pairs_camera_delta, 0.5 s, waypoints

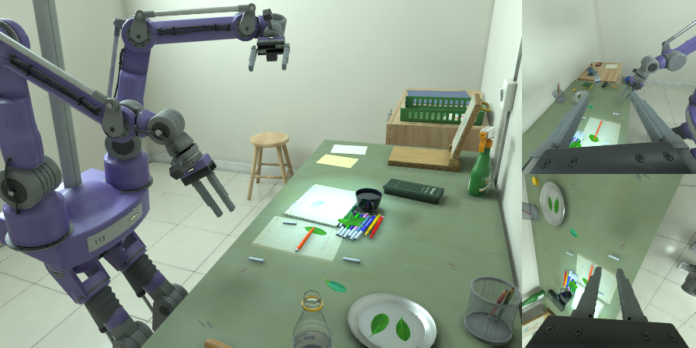R -90 85 958, 52 81 28, -82 39 41, 27. L 18 -298 1087, -11 70 -71, -99 0 15, 80. Camera 617, -6 -92 -40

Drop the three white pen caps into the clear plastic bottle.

R: position x=+21 y=+39 z=+33 rotation rx=-26.1 ry=-33.3 rz=-8.2 | L: position x=+0 y=+0 z=+0
